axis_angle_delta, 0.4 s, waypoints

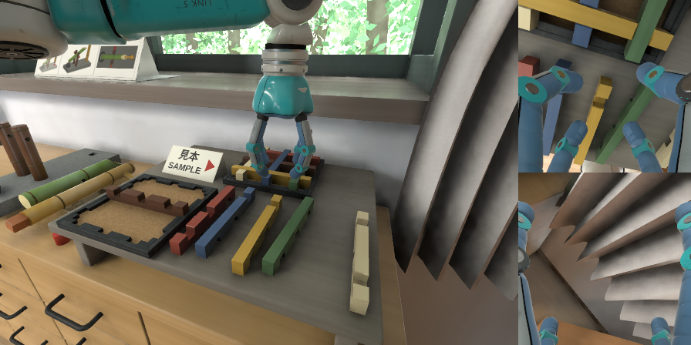R 456 -246 180, 78 18 -59, 20 -98 -4, 126, tips 0 -73 123, 72 0 123, 0 72 123, -72 0 123. L 508 97 162, -4 1 -100, 84 -54 -4, 58, tips 0 41 124, 31 0 124, 0 -30 123, -32 0 124. Base. Camera 167 26 315, 86 26 -44, 29 -96 0

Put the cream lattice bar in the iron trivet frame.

right position: 0.0 0.0 0.0; rotation: 0.19 -0.58 0.79 0.6; thumb: 0.0 0.0 0.0; index: 0.0 0.0 0.0; middle: 0.0 0.0 0.0; ring: 0.0 0.0 0.0
left position: -3.0 -8.5 -0.1; rotation: -0.06 -0.14 -0.99 11.4; gripper: 3.6; thumb: 0.0 -1.5 -0.2; index: -1.6 0.0 -0.4; middle: 0.0 1.5 -0.4; ring: 1.6 0.0 -0.4
base: 0.0 0.0 0.0
